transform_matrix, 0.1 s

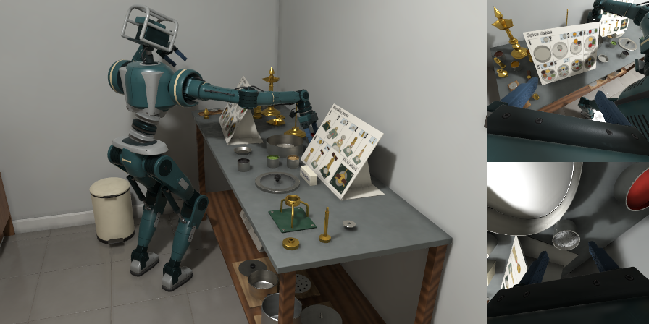R 356 -736 880, 2 -38 -93, 100 8 -1, 77. L 326 76 1169, 22 -75 -62, -97 -21 -9, 110. Base. Camera -1503 -1572 1621, 76 51 -40, 56 -83 0
right matrix: -0.074 0.997 0.021 0.356 0.924 0.076 -0.376 -0.736 -0.376 -0.008 -0.926 0.880; gripper: 0.077
left matrix: 0.060 -0.974 0.217 0.326 -0.627 -0.206 -0.752 0.076 0.777 -0.091 -0.623 1.169; gripper: 0.110
base: 0.000 0.000 0.000

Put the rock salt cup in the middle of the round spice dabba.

right matrix: -0.072 0.997 0.021 0.357 0.924 0.075 -0.375 -0.738 -0.376 -0.008 -0.927 0.873
